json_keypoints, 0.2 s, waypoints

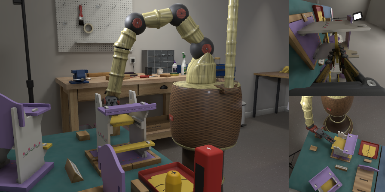R 552 277 143, 8 100 -1, 0 0 100, 8. Camera 639 1286 419, -21 -96 -19, -98 22 0
{"arm": {"points": [541.8, 157.2, 143.8, 551.5, 276.7, 129.1, 551.6, 276.9, 157.3]}}

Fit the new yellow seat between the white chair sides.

{"arm": {"points": [534.4, 183.8, 143.7, 544.1, 303.4, 133.1, 544.2, 303.5, 153.4]}}
